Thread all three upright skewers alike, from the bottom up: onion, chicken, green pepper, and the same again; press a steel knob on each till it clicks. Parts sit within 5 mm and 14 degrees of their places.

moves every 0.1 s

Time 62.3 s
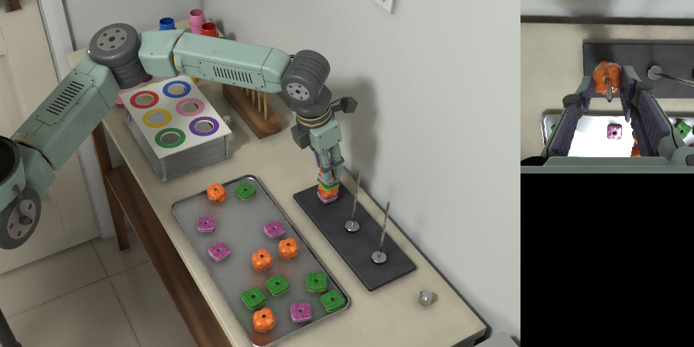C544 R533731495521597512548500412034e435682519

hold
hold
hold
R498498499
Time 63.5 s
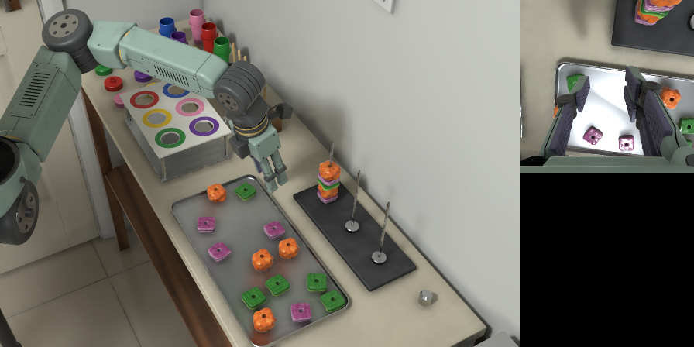C544 R502735494520597515559500419044e410681529

R466524522500491501500
R475517516500493501500
R487509509
hold
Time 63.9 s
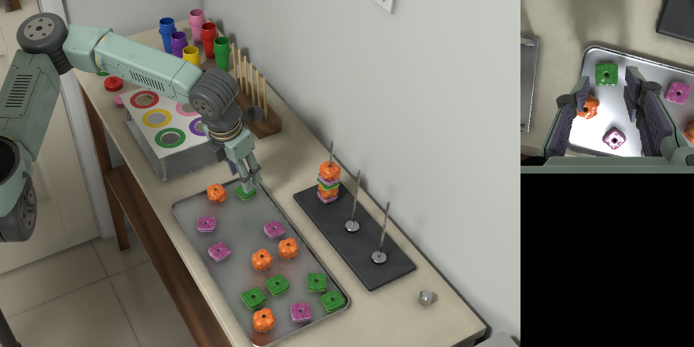C544 R491743501518597516567500426044e398684531

hold
R500500500500500500500
R500500500
R500501500
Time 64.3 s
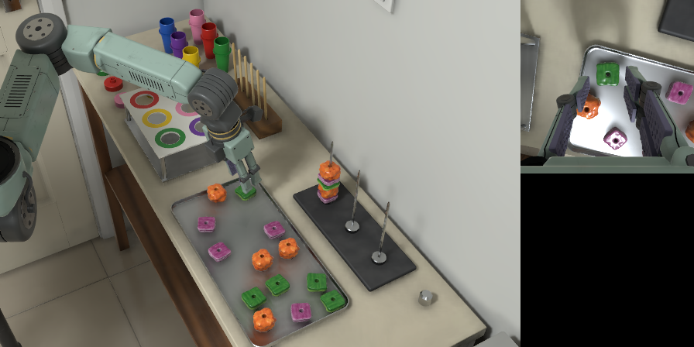C544 R491743501518597516567500426044e398684531

R500509500
R500518500
R500520500
R500518500
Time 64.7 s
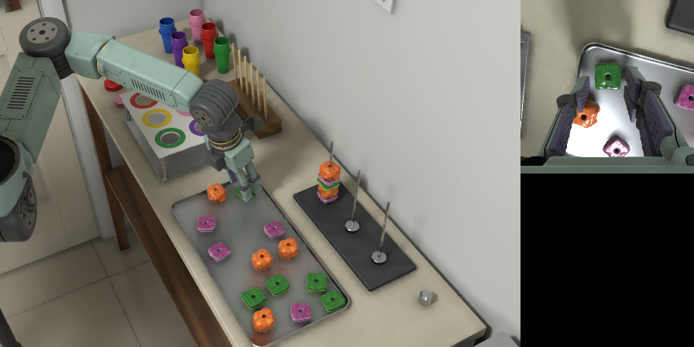C544 R491749501518597516567500426044e399686532

R500513500
R500508499
hold
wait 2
R499500501500500500487
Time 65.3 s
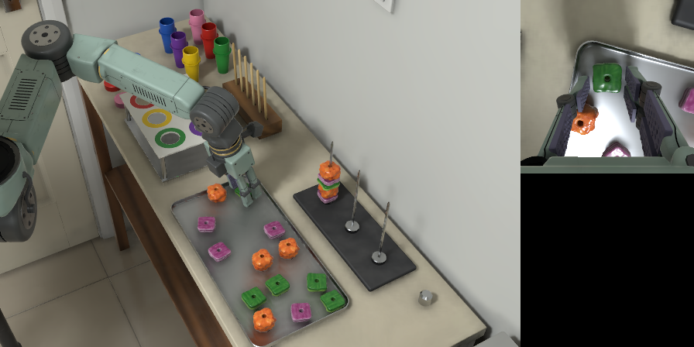C544 R491753501518597516567500426044e399688532

hold
R500500500
hold
hold
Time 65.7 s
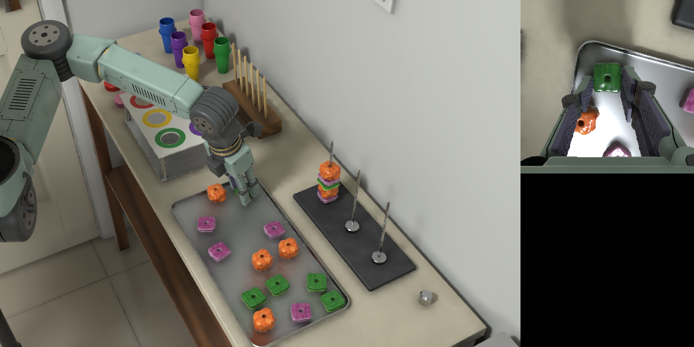C544 R491753501518597516567500426035e399688532

hold
R501490500e500499500
R503473499500501500500
R510461497500503500500
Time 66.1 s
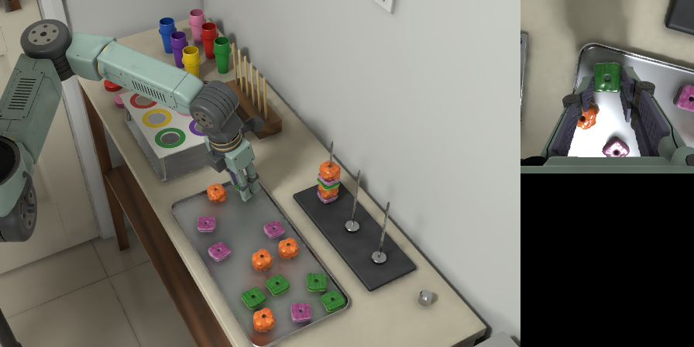C544 R491748501518597516566500425034e399687532

R522458494500505500500
R532460492500506500500
R537463490500507500500
R537466489500507500500
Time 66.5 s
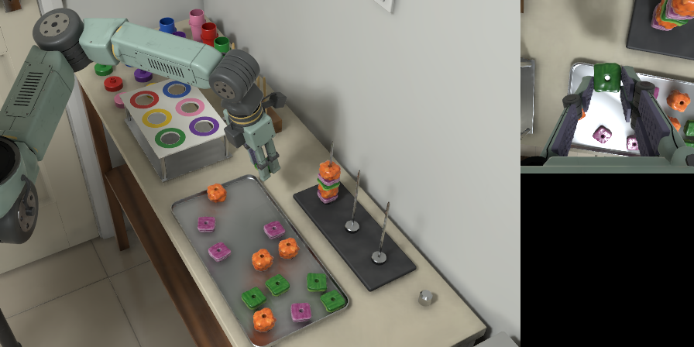C544 R503731498519597514560500420034e410679528

R538464489501507499500
R538465490501506499500
R538465490500506499500
R535469490500506499500
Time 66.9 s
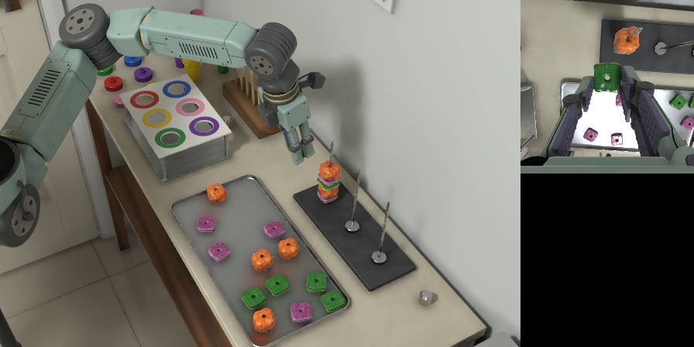C544 R519715493520597512552500414034e425673521

R526476493500505499500
R516485496
hold
R501499500501500500500
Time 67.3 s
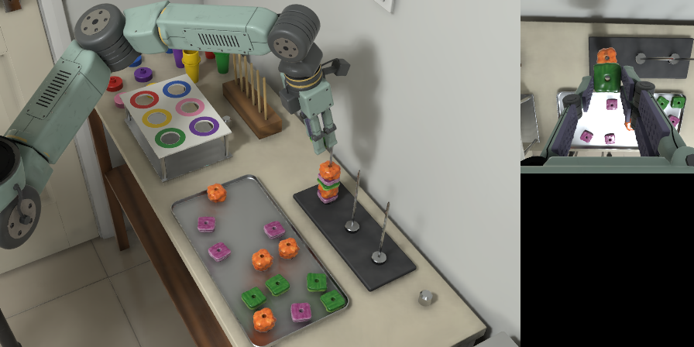C544 R527708491521597511548500412034e432670516

hold
hold
R508501505
R515501509
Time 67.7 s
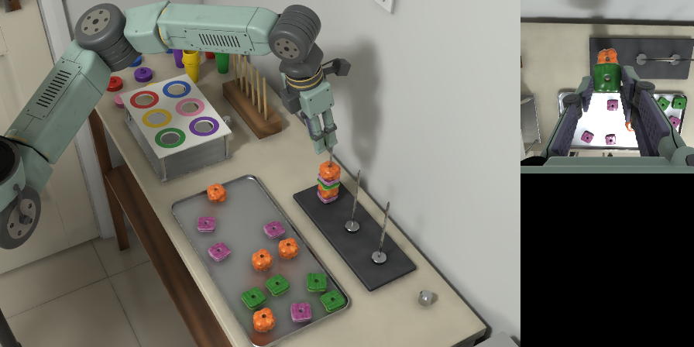C544 R528708492521597512548500412034e433670516

R514502508
R509502505
R504503502
R501505501
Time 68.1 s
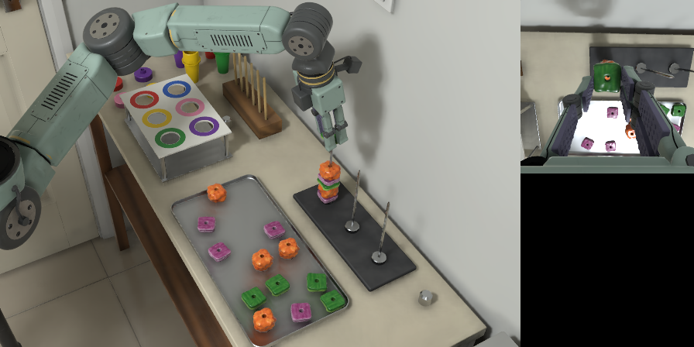C544 R532709494521597511548500412034e436671514

R500508500
R500511500
R500518500
R500526500
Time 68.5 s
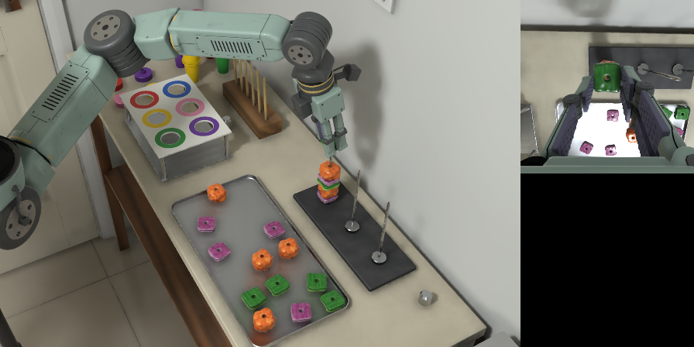C544 R532714494521597512548500412034e436674516

R500530500
R500529500
R499520500
R500509500
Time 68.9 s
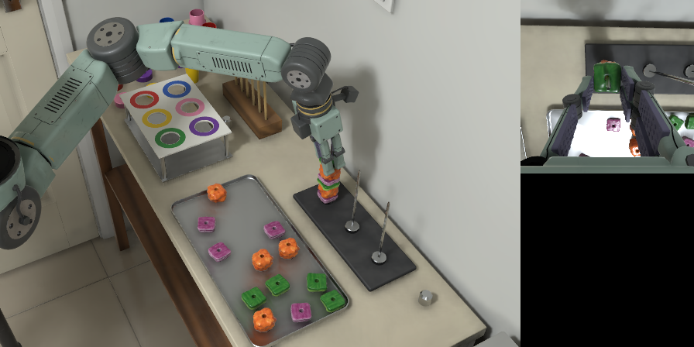C544 R532726494521597512548500412034e435679518

hold
R500501500
hold
hold
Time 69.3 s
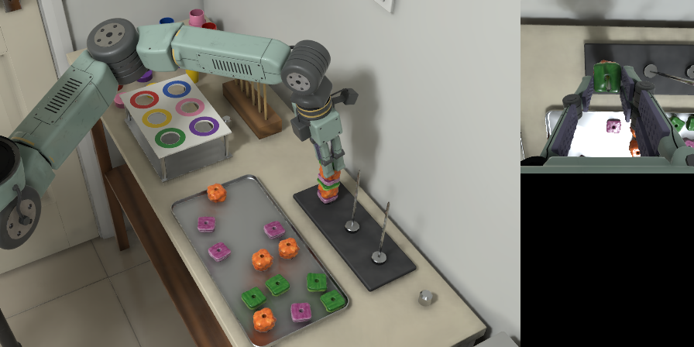C544 R532726494521597512548500412034e435679518

R500500500500500500510
hold
hold
hold
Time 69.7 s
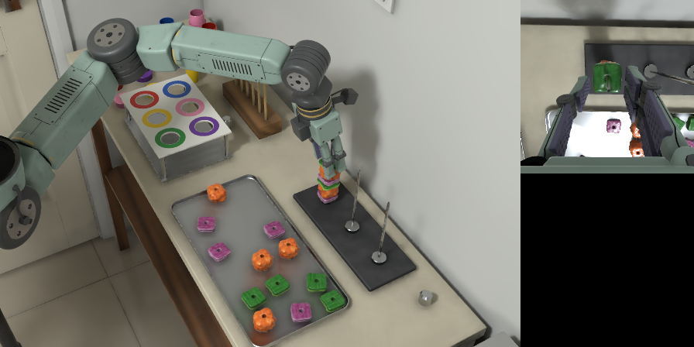C544 R532726494521597512548500412045e435679518

R498498499
R488492495
R476488490500502500500
R464496488500506500500e472501515
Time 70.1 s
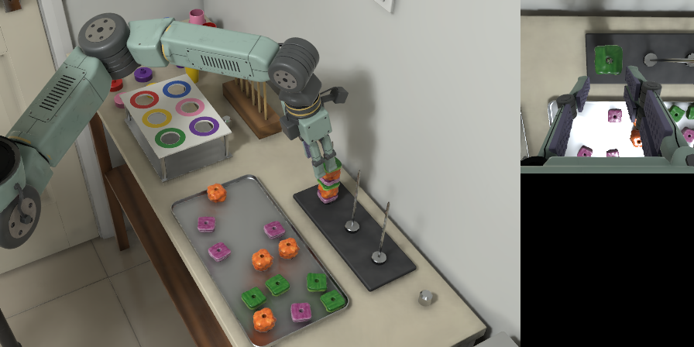C544 R526723491522597511546500411044e432677519

R456508488500510500500
R452516490499512501500
R452518490499513501500
R452518490500513501500
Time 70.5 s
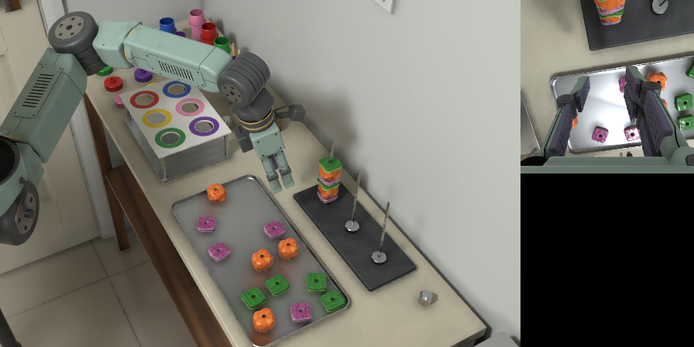C544 R505730487524597507529500404044e416681527

R453519491500513501500
R452519491499513501500
R452518491499513501500
R451518491499513501500
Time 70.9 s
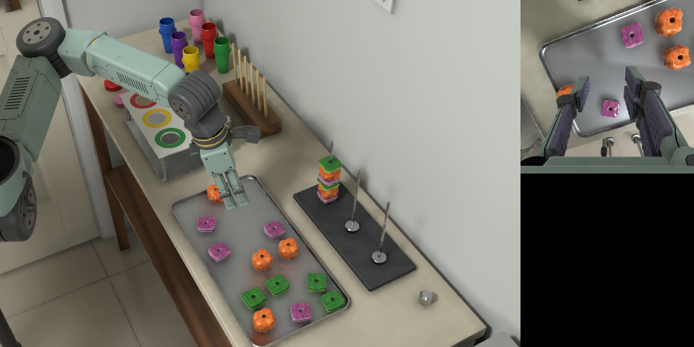C544 R485737483524597503511500401044e398686532

R454518491499512501500
R463515492500510501500
R473511494500507501500
R486506497499504500500
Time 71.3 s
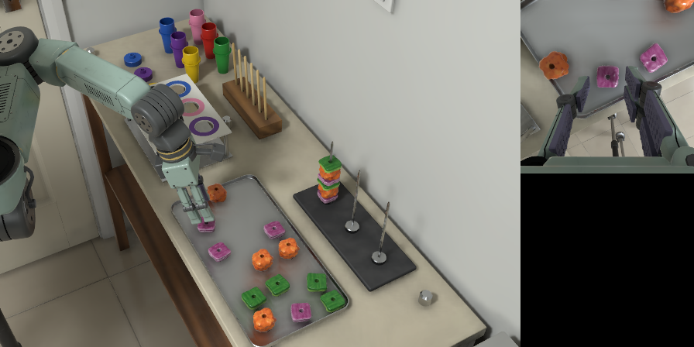C544 R470743480524597500498500400044e383692533

hold
R500500500
R500500500500500501500
R500501500
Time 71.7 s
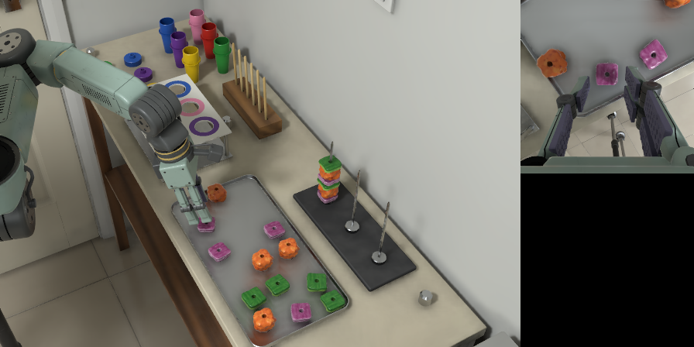C544 R470743480524597499497500400044e382693533

R500509500
R500518500
R500521501e500513501
R499518501e500511500
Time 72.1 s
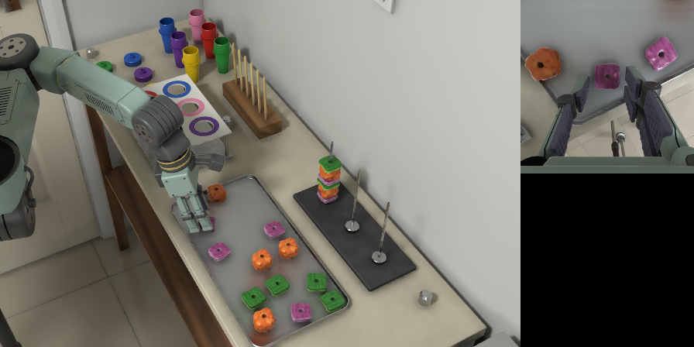C544 R470749480524597499497500400044e382696533

R499513500e500507500
R500507500e500503500
R500503500e500502500
R500501500
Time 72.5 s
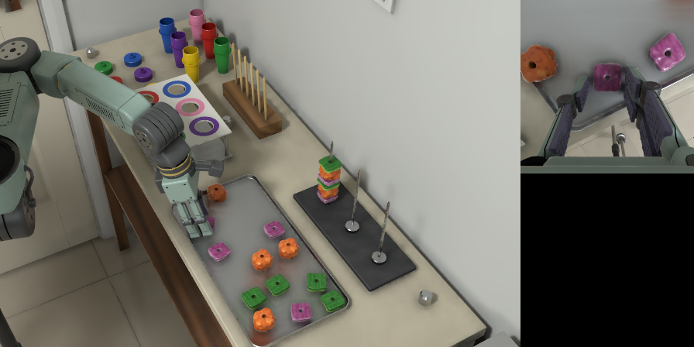C544 R470753480524597499498500400045e382698533

hold
hold
R500500500500500500487
hold
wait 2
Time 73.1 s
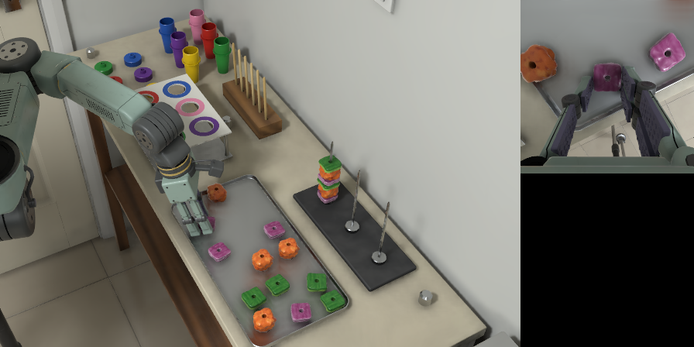C544 R470753480524597499498500400036e382698533

hold
hold
R502490500500499500500
R504472499500498500500
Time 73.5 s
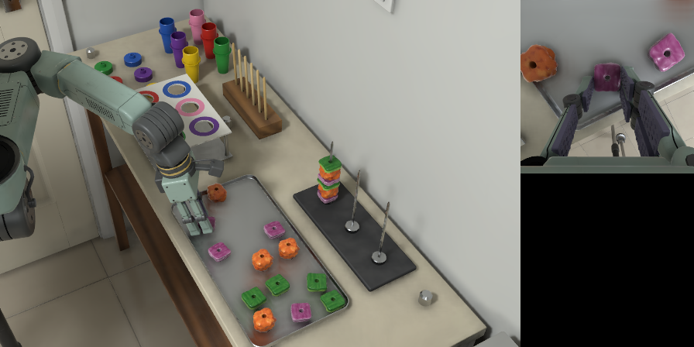C544 R470751480524597499498500400034e382698533

R514462498501495500500
R529464496501492500500
R543469494500490500500
R548473494500490500500
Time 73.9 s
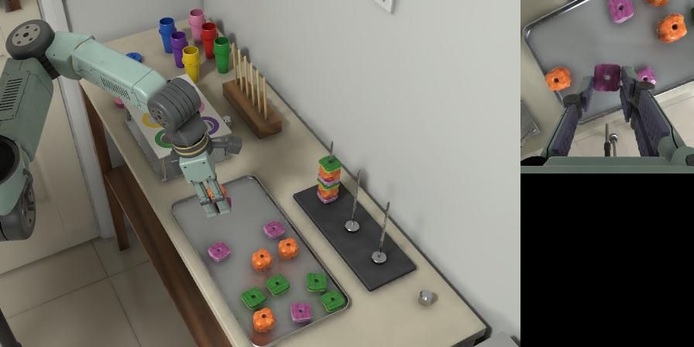C544 R481736479524597502509500400034e396687532

R548476494500490500500
R547477494500490500500
R548477494500490499500
R547477494500490499500
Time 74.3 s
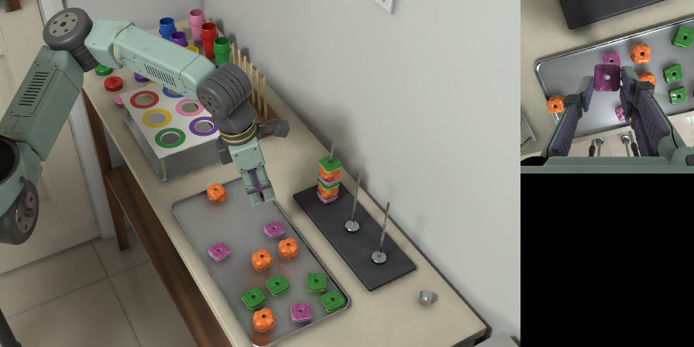C544 R502726476523597505523500403034e416678526

R548476493500490499500
R548476494501490499500
R548477494501490499500
R547477494501490499500
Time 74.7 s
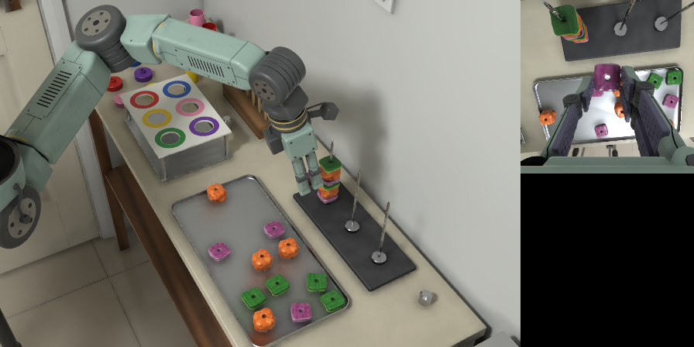C544 R520717474522597508536500407034e434671515

R542479495500491499500
R534484497500493499500
R522490499501496499500
R509496500501498499500
